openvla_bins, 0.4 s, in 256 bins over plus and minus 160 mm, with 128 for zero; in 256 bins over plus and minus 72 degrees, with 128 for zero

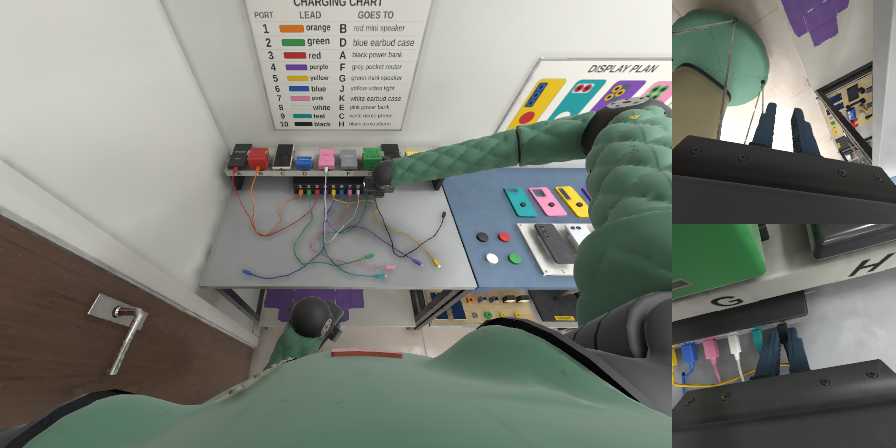R 160 -132 966, 0 13 99, 100 0 0, 11. L -8 307 687, 22 50 84, 64 -73 26, 21. Base. Head -9 54. Camera 1549, 0 -58 -82

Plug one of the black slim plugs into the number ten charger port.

128 128 126 128 128 128 50 128 128 128 128 128 128 49 128 128 128 128 128
